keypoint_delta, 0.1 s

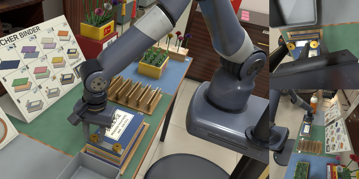R -65 538 488, 0 100 0, -98 0 20, 37. Base. Camera 621, 7 58 81, 99 -11 0

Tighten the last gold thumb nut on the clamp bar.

R501482501 B500500500
